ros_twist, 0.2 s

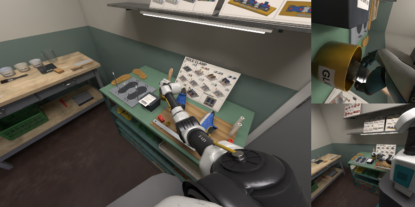R 682 -509 93, 48 -68 -56, 82 57 1, 45, tips 15 16 124, 23 76 125, 6 76 125, -10 43 56, -22 42 51. Base. Head -30 45. Camera 66 -46 670, 61 -35 -71, -50 -87 0

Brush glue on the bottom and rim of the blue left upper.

twist: {linear: {x: 0.000, y: 0.003, z: 0.038}, angular: {x: 0.00, y: 0.00, z: 0.00}}
gripper: {position: 0.030}
thumb: {thumb_x: 0.000, thumb_y: 0.000, thumb_z: 0.000}
index: {index_x: 0.000, index_y: 0.000, index_z: 0.000}
middle: {middle_x: 0.000, middle_y: 0.000, middle_z: 0.000}
ring: {ring_x: 0.000, ring_y: 0.000, ring_z: 0.000}
little: {little_x: 0.000, little_y: 0.000, little_z: 0.000}
cmd_vel: {linear: {x: 0.000, y: 0.000}, angular: {z: 0.00}}
head: {pan: 0.00, tilt: 0.00}
